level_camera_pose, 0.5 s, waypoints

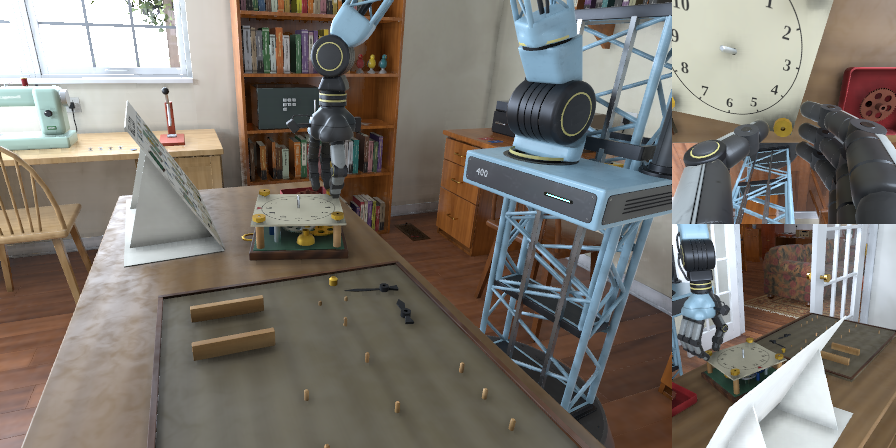R -5 290 959, 0 100 0, -27 0 96, 37, tips 0 -31 176, 30 29 178, 0 29 178, -30 28 178. Base. Camera 396, 1 38 93, 100 -2 0
R499573490500600500473500596037t500500500i500500500m500500500r500500500 B500500500

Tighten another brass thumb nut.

R499572490500600500406500533037
